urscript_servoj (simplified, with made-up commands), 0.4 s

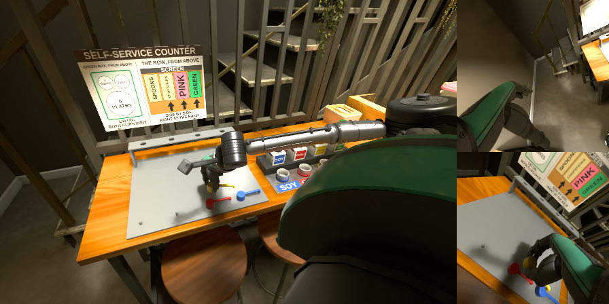R joints 38 88 -55 133 40 -65 77, 396 -326 90, 0 1 -100, 94 -34 0, 20, tips 15 30 124, 24 65 125, 6 65 125, -10 41 57, -21 40 52. L joints 23 118 24 99 118 -92 19, 325 375 537, 0 0 -100, -100 0 0, 96, tips 15 12 123, 21 -106 124, 4 -106 125, -13 -107 122, -28 -104 102. Torso joints 399. Base. Head -45 36. Camera 67 -62 524, 57 -57 -59, -71 -71 1
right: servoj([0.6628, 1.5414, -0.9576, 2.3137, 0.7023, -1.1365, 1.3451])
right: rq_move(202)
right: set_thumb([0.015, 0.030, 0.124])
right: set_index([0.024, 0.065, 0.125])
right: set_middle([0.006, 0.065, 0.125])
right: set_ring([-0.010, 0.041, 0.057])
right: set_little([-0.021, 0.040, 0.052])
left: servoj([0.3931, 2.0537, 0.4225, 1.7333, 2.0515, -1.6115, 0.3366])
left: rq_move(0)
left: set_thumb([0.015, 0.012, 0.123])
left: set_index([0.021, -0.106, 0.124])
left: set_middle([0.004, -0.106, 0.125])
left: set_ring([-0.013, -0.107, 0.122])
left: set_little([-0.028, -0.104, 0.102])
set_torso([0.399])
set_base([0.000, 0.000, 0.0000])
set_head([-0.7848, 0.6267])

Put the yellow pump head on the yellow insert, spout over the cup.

right: servoj([0.7303, 1.8381, -1.0388, 2.3307, 0.8148, -1.0382, 1.4817])
right: rq_move(242)
right: set_thumb([0.016, 0.050, 0.118])
right: set_index([0.022, 0.054, 0.121])
right: set_middle([0.006, 0.056, 0.121])
right: set_ring([-0.010, 0.042, 0.056])
right: set_little([-0.022, 0.041, 0.051])
left: servoj([0.3926, 2.0555, 0.4239, 1.7319, 2.0525, -1.6118, 0.3362])
